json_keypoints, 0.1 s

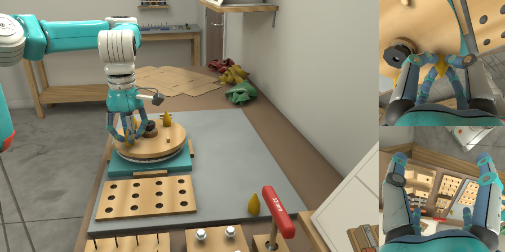R 404 -110 321, 0 0 -100, 0 100 0, 126, tips 0 -73 123, 72 0 123, 0 72 123, -72 0 123. L 344 319 91, 0 0 -100, 74 -68 0, 19, tips 0 16 123, 17 0 122, 0 -16 123, -16 0 123. Base. Camera 732 -188 425, -37 82 -45, 92 40 -2
{"right": {"points": [404.7, -110.2, 440.9, 404.5, -183.3, 320.9, 404.5, -37.2, 320.9], "thumb": [0.0, -72.6, 123.2], "index": [72.4, 0.0, 123.3], "middle": [0.0, 72.4, 123.3], "ring": [-72.4, 0.0, 123.3]}, "left": {"points": [344.3, 319.5, 211.3, 358.7, 306.1, 91.4, 330.1, 332.4, 91.3], "thumb": [0.0, 15.8, 122.6], "index": [16.6, 0.0, 122.4], "middle": [0.0, -16.4, 122.8], "ring": [-15.8, 0.0, 122.5]}, "base": [0.0, 0.0, 0.000]}

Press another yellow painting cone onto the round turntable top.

{"right": {"points": [404.6, -110.4, 440.9, 404.5, -183.4, 320.9, 404.5, -37.3, 320.9]}, "left": {"points": [344.6, 319.4, 211.4, 353.4, 311.2, 91.5, 336.1, 327.1, 91.4], "thumb": [0.0, 9.1, 119.7], "index": [8.0, 0.0, 118.6], "middle": [0.0, -6.5, 118.0], "ring": [-6.9, 0.0, 118.5]}}
